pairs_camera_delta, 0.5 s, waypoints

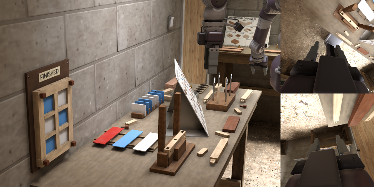R 673 -123 2479, 27 56 78, -91 -13 40, 56. L 228 -83 1427, -1 96 28, -4 -28 96, 56. Base. Camera 710, 1 -96 -27

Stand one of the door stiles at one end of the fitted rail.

R: position x=-9 y=+3 z=+9 rotation rx=-0.4 ry=+0.2 rz=-0.5 | L: position x=-11 y=-1 z=+10 rotation rx=-0.5 ry=+0.2 rz=-0.4 | base forward=-7 left=-1 turn_left=-0.1
